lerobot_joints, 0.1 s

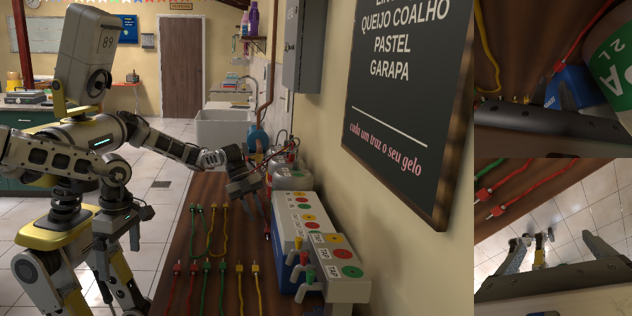R joints -29 121 24 126 108 -68 46, 344 -290 102, 0 0 -100, 0 -100 0, 110. L joints 55 30 -51 96 49 -76 161, 570 98 65, 51 -30 -81, 83 43 36, 24. Torso joints 409. Base. Camera 768 -912 553, -24 93 -28, 97 26 2
{"right_j1.pos": -29.3, "right_j2.pos": 121.3, "right_j3.pos": 24.0, "right_j4.pos": 125.7, "right_j5.pos": 107.9, "right_j6.pos": -67.6, "right_j7.pos": 46.5, "right_grip.pos": 100, "left_j1.pos": 55.3, "left_j2.pos": 30.1, "left_j3.pos": -50.6, "left_j4.pos": 95.8, "left_j5.pos": 49.1, "left_j6.pos": -76.1, "left_j7.pos": 160.8, "left_grip.pos": 21, "t1.pos": 409.0, "forward.pos": 0.0, "left.pos": 0.0, "turn_left.pos": 0.0}

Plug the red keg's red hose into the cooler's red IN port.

{"right_j1.pos": -29.3, "right_j2.pos": 121.4, "right_j3.pos": 24.0, "right_j4.pos": 125.7, "right_j5.pos": 107.9, "right_j6.pos": -67.6, "right_j7.pos": 46.5, "right_grip.pos": 100, "left_j1.pos": 56.6, "left_j2.pos": 34.0, "left_j3.pos": -51.8, "left_j4.pos": 100.4, "left_j5.pos": 48.7, "left_j6.pos": -83.6, "left_j7.pos": 160.6, "left_grip.pos": 22, "t1.pos": 408.9, "forward.pos": 0.0, "left.pos": 0.0, "turn_left.pos": 0.0}
